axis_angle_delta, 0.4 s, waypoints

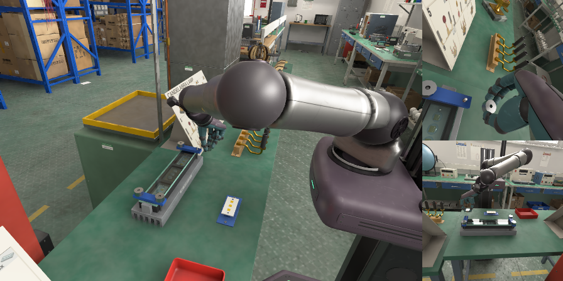R 479 -140 925, 0 0 -100, -27 -96 0, 17, tips 14 31 124, 24 62 125, 6 63 126, -10 43 56, -22 42 51. Base. Camera 258 587 1376, 24 -84 -49, -95 -30 4

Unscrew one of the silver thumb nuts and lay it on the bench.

position: -2.8 0.3 -7.3; rotation: -0.01 0.02 -1.00 25.2; gripper: 0.2; thumb: 0.1 1.8 -0.5; index: -0.1 -0.7 -0.2; middle: -0.1 -0.9 -0.4; ring: 0.0 -0.1 0.0; little: 0.0 0.0 0.0
base: 0.0 0.0 0.0
